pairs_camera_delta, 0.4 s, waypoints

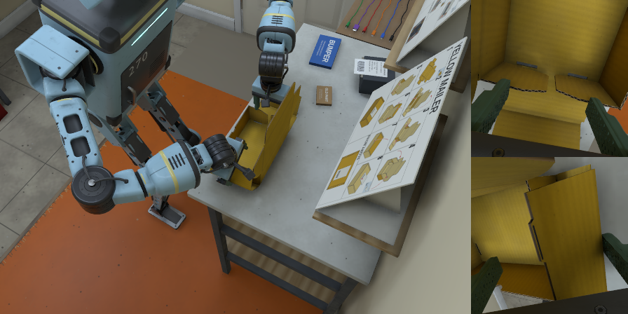R 2 24 1224, 23 18 96, -40 91 -8, 110. L 116 -155 1338, 5 54 84, -89 -36 29, 84. Base. Camera 1951, -4 -54 -84

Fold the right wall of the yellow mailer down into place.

R: position x=+7 y=-24 z=-14 rotation rx=+18.7 ry=+7.5 rz=-5.8 | L: position x=+1 y=+7 z=+13 rotation rx=+1.0 ry=-1.1 rz=+0.7 grip=+1 | base forward=+0 left=+0 turn_left=+0.0
